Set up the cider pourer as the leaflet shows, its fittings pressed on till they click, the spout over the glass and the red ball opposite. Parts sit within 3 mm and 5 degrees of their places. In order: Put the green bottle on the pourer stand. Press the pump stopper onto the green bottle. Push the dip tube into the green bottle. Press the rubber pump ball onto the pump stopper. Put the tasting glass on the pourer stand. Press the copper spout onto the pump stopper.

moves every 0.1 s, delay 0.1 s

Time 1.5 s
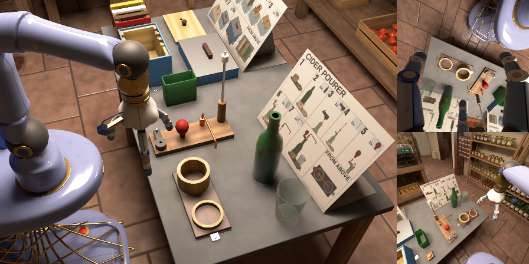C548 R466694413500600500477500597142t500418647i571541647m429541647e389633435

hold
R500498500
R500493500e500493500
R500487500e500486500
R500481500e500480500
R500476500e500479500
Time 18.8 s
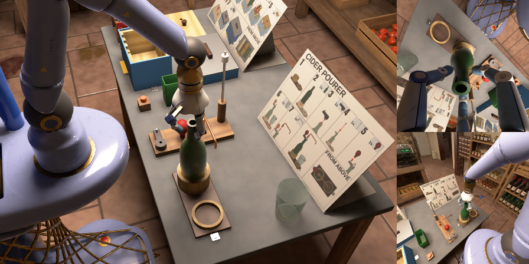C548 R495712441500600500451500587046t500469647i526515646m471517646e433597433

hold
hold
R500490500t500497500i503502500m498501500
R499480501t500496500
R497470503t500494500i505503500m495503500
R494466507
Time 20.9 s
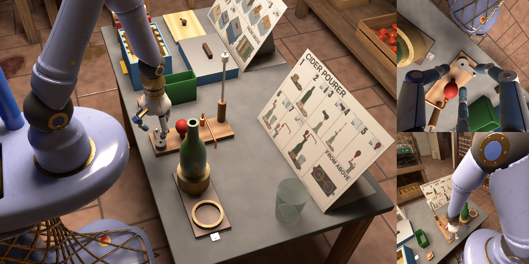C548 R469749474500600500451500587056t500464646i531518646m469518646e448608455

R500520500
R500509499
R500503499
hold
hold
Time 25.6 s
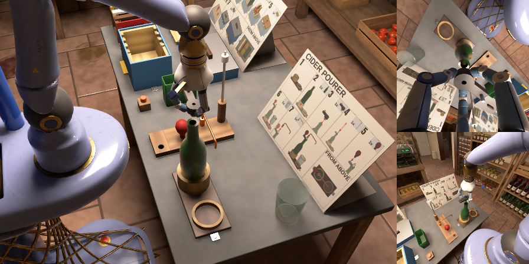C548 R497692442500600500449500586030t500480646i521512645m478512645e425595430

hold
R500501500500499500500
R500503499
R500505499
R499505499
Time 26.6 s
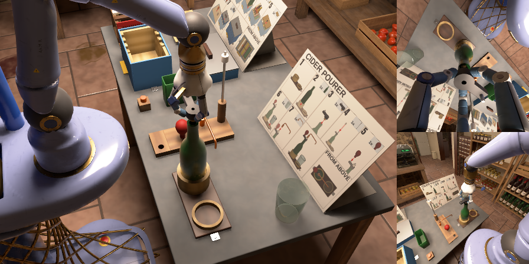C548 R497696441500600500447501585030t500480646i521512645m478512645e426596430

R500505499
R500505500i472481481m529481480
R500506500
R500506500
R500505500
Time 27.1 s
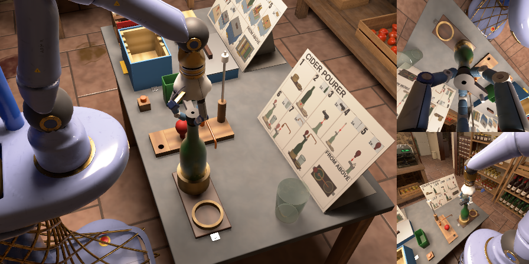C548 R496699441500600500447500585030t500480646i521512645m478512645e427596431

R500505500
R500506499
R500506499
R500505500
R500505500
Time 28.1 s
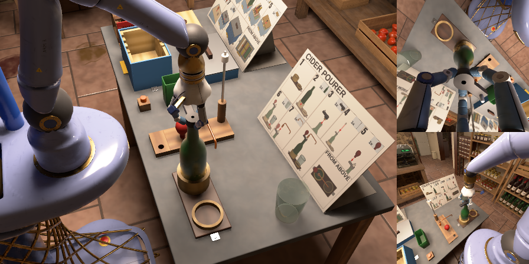C548 R496703441501600500447501585030t500479646i521511645m478512645e429596431

hold
hold
hold
R500499499
R500498499
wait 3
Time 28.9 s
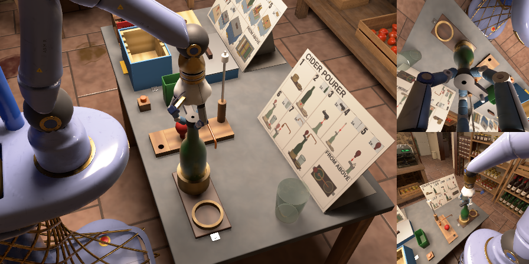C548 R497703441500600500447500585031t500480646i521512645m478513645e429596431

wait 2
R500499500t500513494i484491492m516490492
R500500500t500501500i499500500m501500500
Rt500499500i501500500m499500500
Rt500498500i501500500m499500500
Rt500498500i501500500m499500500
Rt500498500i502501500m499501500
Rt500491500i507503500m494503500
Rt500491500i507504501m492504501
Ri505503501m494503501
R500498500t500496500
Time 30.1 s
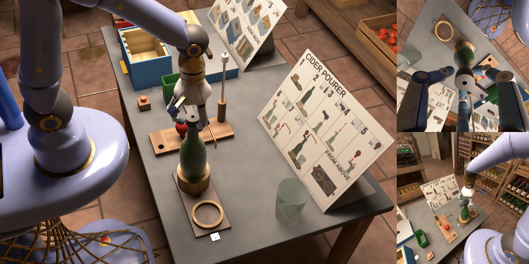C548 R497703441500600500447500585047t500470646i527516646m472516646e429596431

R500491500m501500500
R500483501t500501500i498499500m502499500
R501475504i497498499m504498499
R503470510t500511497i486492495m514492495
R509473524t500501500i499499500m503498500
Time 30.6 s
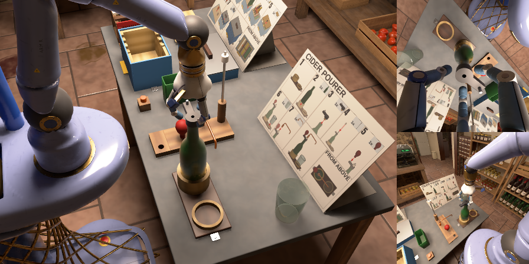C548 R497696441501600500447501585050t500468646i528516646m471517646e426596430

R514480538t500508498i490494497m510494497
R517488547500501501500t500495502i506503503m495503503
R517493549
R516496549501501500500
R516499549
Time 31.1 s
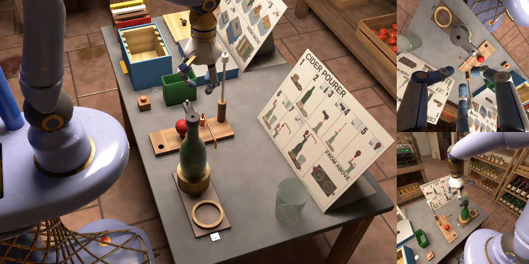C548 R504686461500600499448501586040t500471646i524514646m476514646e432597436

R517501550501501500500
R517502549
R517504549
R516505548501501499500
R515507544
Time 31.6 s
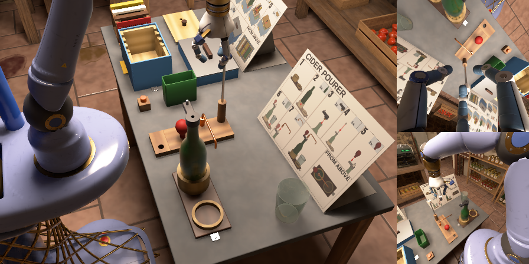C548 R513686487500600499449501586046t500469647i527515647m473516647e446604448

R513508538
R509508526
R506506515
R503503506501501500500
hold
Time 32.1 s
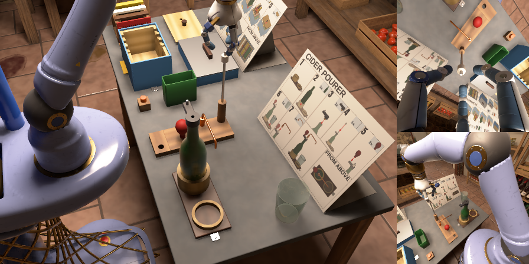C548 R518690504500600499450500587046t500469647i527515647m473516647e455612458

hold
hold
hold
R502505500t500503500i497499500m503498500
R504511500t500505500i495498500m505497500
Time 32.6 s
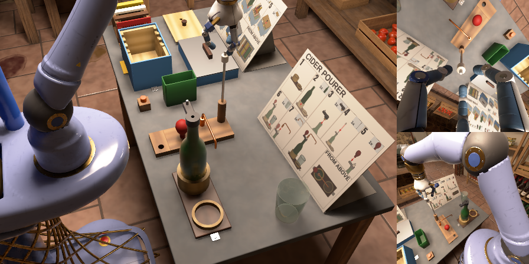C548 R519690505500600500451500587046t500469647i527515647m473516647e455613458

R504518500t500505500i495497500
R502522499t500504499i495497498m505497498
R501519499t500513495i485491493m516491493
R500512500t500505500i496498500m504498500
Rm501499502
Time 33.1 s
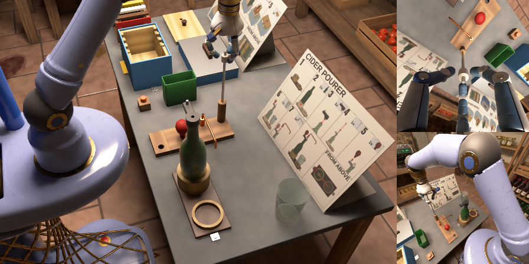C548 R520699505500600500451500587028t500477645i519511645m481511645e458615459

R500502500t500496502i503502502m497502502
Rt500510496i487492494m514492493
Rt500521489i474485483m527485482
Rt500503501i499499502m499501502
Rt500505498i494496497m507496497
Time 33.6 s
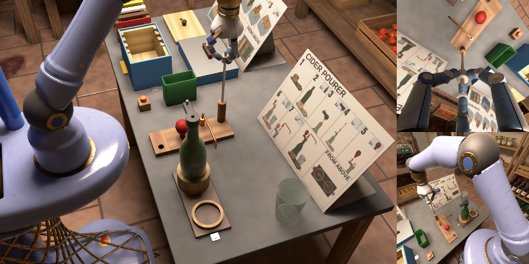C548 R520701505500600500451500587016t500483645i513508644m487508644e458615459

Rt500515492i482489488m519489488
R500500500t500523485i471483476m529483476
Ri472484478m528483477
Rt500522487i473484479m527483478
Rm527484479
hold
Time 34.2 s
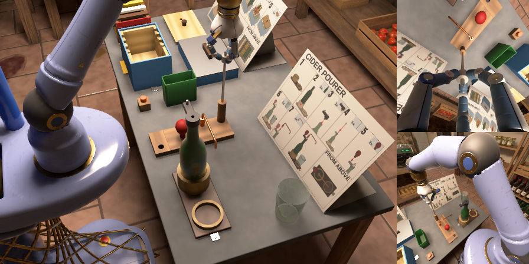C548 R520701505500600500451500587015t500484644i513508644m488508644e458615459

R500495500
R500487500
R500475500
R500465500
R500459500
R500457500
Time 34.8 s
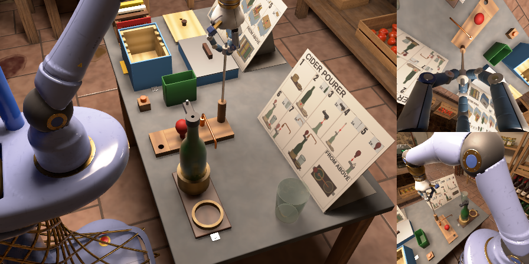C548 R520691505500600500451500587015t500484644i513508644m488508644e456614458

R499457497
R497457491500499500500
R494457483
R491458474
R489461468
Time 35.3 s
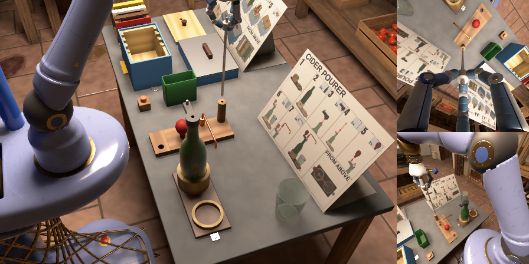C548 R519668501500600500450500587015t500484644i513508644m488508644e453610454

R488463465
R488464463
R487465462
R486467461
R486468460
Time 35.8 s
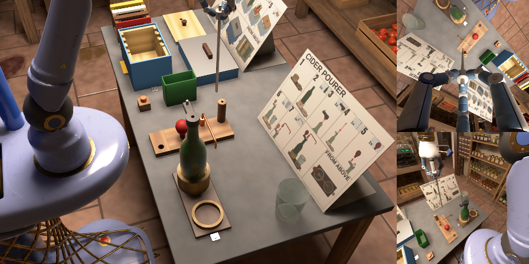C548 R512648482501600501451500587015t500484644i513508644m488508644e443602444

R487469459
R487470459
R486472458
R485474456
R485479457499500500500t500521488m526483479
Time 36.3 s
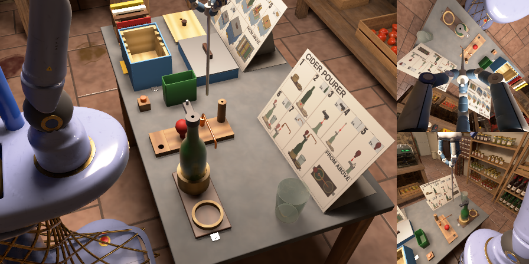C548 R505632461500600501451500587015t500484644i513508644m488508644e433597435

R487486460
R490495469
R494504482
R498507493
R500504498
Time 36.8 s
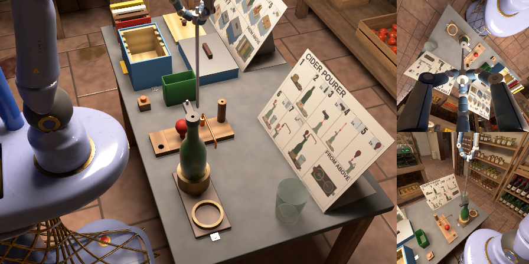C548 R498627443501600500451500587015t500484644i513508644m488508644e425595430

hold
hold
hold
hold
R499501500
R497502499
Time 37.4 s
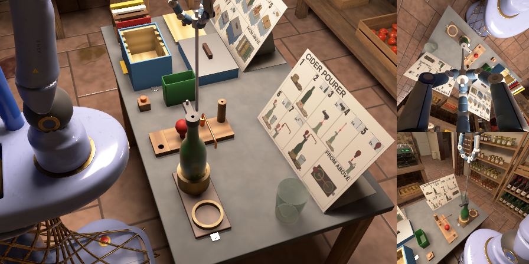C548 R498628443500600500451500587015t500484644i513508644m488508644e425595430

R496502498
R496502498
R496503498499500500500
R496504498
R496504499
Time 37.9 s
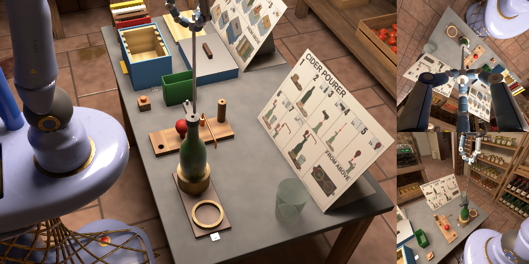C548 R497629442500600499451501587015t500484644i513508644m488508644e422595429

R498504499
R500505500
R500506500
R500505500
R500505500
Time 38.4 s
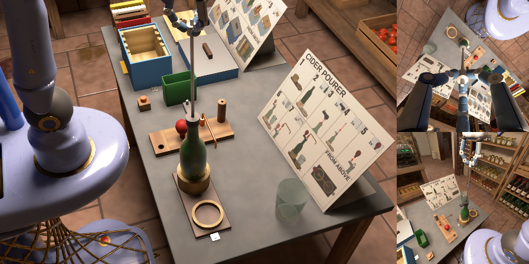C548 R496632441500600499451501587015t500484644i513508644m488508644e420595429

R500505500
R500503500
R500501500
hold
hold
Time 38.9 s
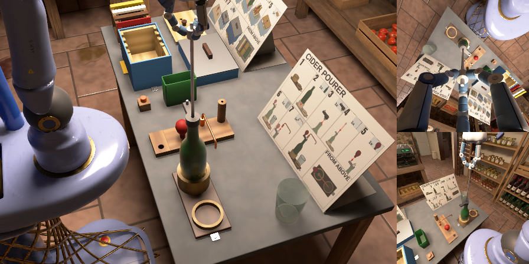C548 R496634441500600499451501587015t500484644i513508644m488508644e420595429

R500508500
R500519500
R499532500
R499542499
R500548499
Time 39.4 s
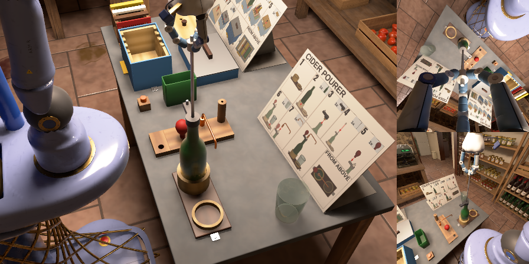C548 R496644442500600499450501587015t500484645i513508644m487508644e418595428

R500549500
R500549500
R499549500500501499500
R500549499
R500549499
